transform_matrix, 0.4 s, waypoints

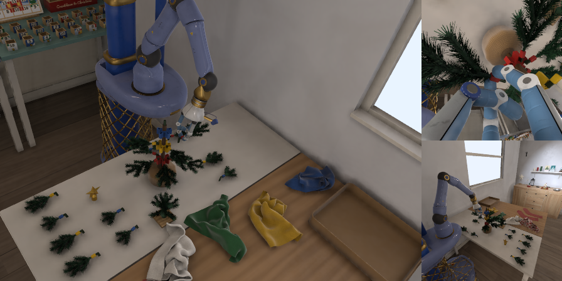R 448 -99 189, 0 -37 -93, 0 -93 37, 17, tips 0 28 101, 9 4 148, -10 3 148. Base. Camera 1249 -849 1211, -48 55 -68, 67 74 13
matrix: 1.000 -0.003 -0.001 0.448 -0.003 -0.927 -0.374 -0.099 0.000 0.374 -0.927 0.189; gripper: 0.017; thumb: 0.000 0.028 0.101; index: 0.009 0.004 0.148; middle: -0.010 0.003 0.148
base: 0.000 0.000 0.000

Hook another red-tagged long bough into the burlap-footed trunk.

matrix: 1.000 -0.001 -0.003 0.446 -0.003 -0.929 -0.371 -0.143 -0.003 0.371 -0.929 0.171; gripper: 0.013; thumb: 0.000 0.028 0.102; index: -0.008 0.002 0.140; middle: 0.007 0.000 0.140
